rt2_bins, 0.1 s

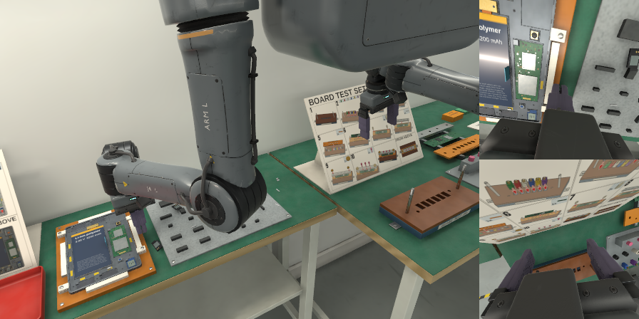R 239 -351 174, 1 -20 -98, -4 -98 20, 94. L 338 366 37, 0 -1 -100, -1 -100 1, 2. Base. Camera -362 405 587, 78 -38 -49, -46 -89 -6

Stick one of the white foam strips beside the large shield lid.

0 128 128 128 128 128 128 0 129 136 127 128 129 129 241 128 128 128
